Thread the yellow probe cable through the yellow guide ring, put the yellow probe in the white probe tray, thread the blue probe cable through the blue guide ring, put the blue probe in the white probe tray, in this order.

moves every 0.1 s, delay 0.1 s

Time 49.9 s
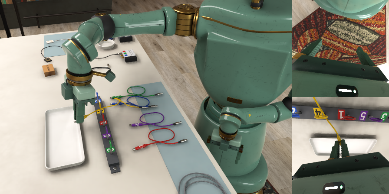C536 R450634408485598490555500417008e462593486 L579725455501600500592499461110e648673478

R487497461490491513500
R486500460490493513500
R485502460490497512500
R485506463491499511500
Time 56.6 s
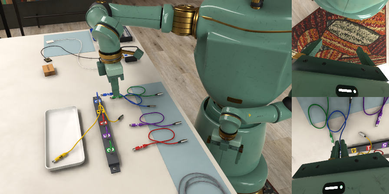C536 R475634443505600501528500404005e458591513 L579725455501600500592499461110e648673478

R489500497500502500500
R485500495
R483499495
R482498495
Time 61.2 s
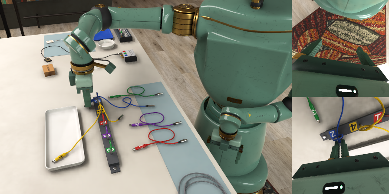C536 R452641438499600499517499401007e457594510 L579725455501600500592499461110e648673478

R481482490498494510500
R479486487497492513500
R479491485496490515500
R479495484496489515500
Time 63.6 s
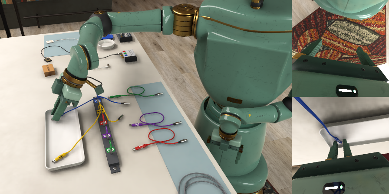C536 R429641422451585480538500408017e458598505 L579725455501600500592499461110e648673477

hold
hold
hold
hold
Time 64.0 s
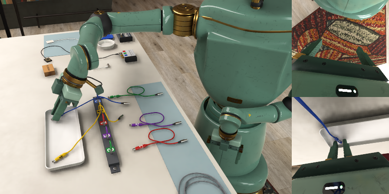C536 R429641422451585480538500408017e458598505 L579725455501600500592499461110e648673477

hold
R501498500
R502492500500500499500
R503482501500500498506
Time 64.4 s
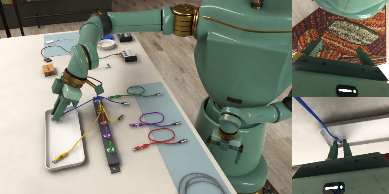C536 R429641422451585480538500408017e458598505 L579725455501600500592499461110e648673478

R506468502501500497500
R510456503502500496509
R520453505502500495500
R530454509503500494513e502477496
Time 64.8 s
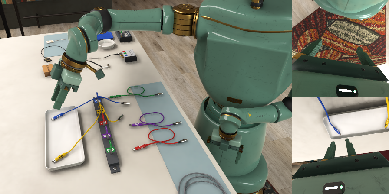C536 R432626423455587481539500408032e458594504 L579725455501600500592499461110e648673478

R539461512503500494500
R544466513503500494511
R545472513503500494500
R543474512503500494504
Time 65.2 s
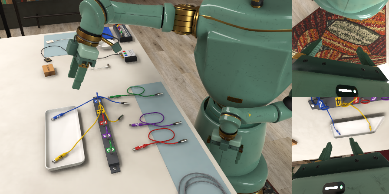C536 R449611428463591484539499408056e458586504 L579725455501600500592499461110e648673477

R532481510502501495500
R521487507502501497500
R510495503
R504498501501500499500
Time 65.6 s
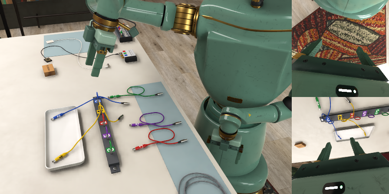C536 R461604431468594486538500408060e460579504 L579725455501600500592499461110e648673477

hold
hold
hold
hold
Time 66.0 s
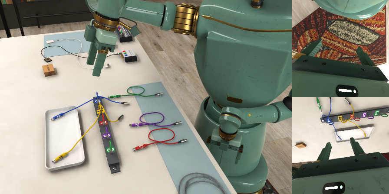C536 R461604431468594487538500408060e460578503 L579725455501600500592499461110e648673477

hold
hold
hold
hold
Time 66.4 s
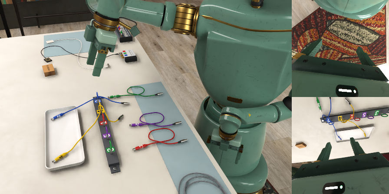C536 R461604431468594487538500408060e460578503 L579725455501600500592499461110e648673477

hold
hold
hold
hold
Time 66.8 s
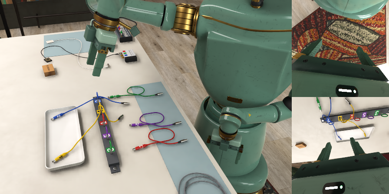C536 R461604431468594487538500408060e460578503 L579725455501600500592499461110e648673477

done
